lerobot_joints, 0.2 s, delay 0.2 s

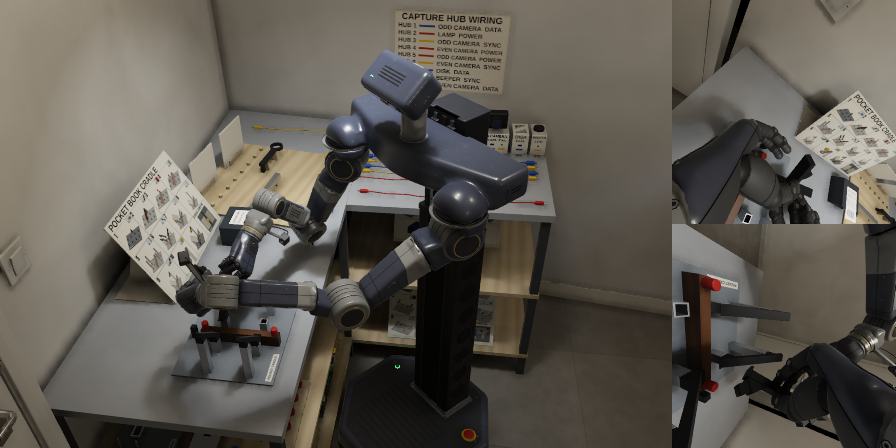R joints 53 31 -60 124 30 -72 -64, 517 -173 200, 78 -29 -56, 33 94 -4, 6, tips 16 35 125, 25 55 125, 6 57 125, -10 43 56, -22 42 51. L joints -18 67 4 47 46 -91 47, 579 -143 261, -54 -78 -33, -77 30 56, 38, tips 15 -20 124, 24 -73 125, 6 -73 125, -10 -40 66, -22 -39 59. Torso joints 558. Base. Camera 925 1011 1260, -44 -67 -60, -82 57 -5
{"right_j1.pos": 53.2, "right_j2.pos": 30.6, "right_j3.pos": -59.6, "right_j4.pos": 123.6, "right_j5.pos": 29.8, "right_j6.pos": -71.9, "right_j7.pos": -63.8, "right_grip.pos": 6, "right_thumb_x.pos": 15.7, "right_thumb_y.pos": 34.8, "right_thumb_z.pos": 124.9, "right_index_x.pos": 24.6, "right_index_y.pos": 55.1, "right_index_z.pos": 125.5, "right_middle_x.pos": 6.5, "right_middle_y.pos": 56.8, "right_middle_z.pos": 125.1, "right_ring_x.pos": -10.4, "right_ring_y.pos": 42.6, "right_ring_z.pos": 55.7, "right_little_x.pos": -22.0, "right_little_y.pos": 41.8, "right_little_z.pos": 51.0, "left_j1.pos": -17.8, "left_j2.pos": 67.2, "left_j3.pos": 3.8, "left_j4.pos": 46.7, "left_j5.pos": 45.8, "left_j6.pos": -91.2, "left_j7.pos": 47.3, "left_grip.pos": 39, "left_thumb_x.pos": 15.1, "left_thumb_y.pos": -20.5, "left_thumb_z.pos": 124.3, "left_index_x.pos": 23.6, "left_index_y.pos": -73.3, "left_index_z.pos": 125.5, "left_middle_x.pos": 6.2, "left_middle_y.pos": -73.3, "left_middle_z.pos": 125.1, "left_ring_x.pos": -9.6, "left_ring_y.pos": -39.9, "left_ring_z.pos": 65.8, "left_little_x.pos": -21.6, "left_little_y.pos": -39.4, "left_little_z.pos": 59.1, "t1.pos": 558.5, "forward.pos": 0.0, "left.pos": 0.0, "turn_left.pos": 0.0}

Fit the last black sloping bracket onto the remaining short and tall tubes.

{"right_j1.pos": 53.2, "right_j2.pos": 30.7, "right_j3.pos": -59.5, "right_j4.pos": 123.6, "right_j5.pos": 30.0, "right_j6.pos": -72.0, "right_j7.pos": -63.8, "right_grip.pos": 0, "right_thumb_x.pos": 18.7, "right_thumb_y.pos": 50.2, "right_thumb_z.pos": 119.8, "right_index_x.pos": 22.1, "right_index_y.pos": 45.6, "right_index_z.pos": 121.6, "right_middle_x.pos": 5.6, "right_middle_y.pos": 50.5, "right_middle_z.pos": 122.3, "right_ring_x.pos": -10.6, "right_ring_y.pos": 42.9, "right_ring_z.pos": 55.4, "right_little_x.pos": -21.5, "right_little_y.pos": 41.8, "right_little_z.pos": 51.1, "left_j1.pos": -18.7, "left_j2.pos": 67.3, "left_j3.pos": 3.1, "left_j4.pos": 46.6, "left_j5.pos": 45.1, "left_j6.pos": -90.9, "left_j7.pos": 47.5, "left_grip.pos": 39, "left_thumb_x.pos": 15.2, "left_thumb_y.pos": -20.3, "left_thumb_z.pos": 124.3, "left_index_x.pos": 23.6, "left_index_y.pos": -73.4, "left_index_z.pos": 125.5, "left_middle_x.pos": 6.2, "left_middle_y.pos": -72.9, "left_middle_z.pos": 125.1, "left_ring_x.pos": -9.7, "left_ring_y.pos": -39.9, "left_ring_z.pos": 65.4, "left_little_x.pos": -21.1, "left_little_y.pos": -39.4, "left_little_z.pos": 58.4, "t1.pos": 558.5, "forward.pos": 0.1, "left.pos": 0.0, "turn_left.pos": 0.0}
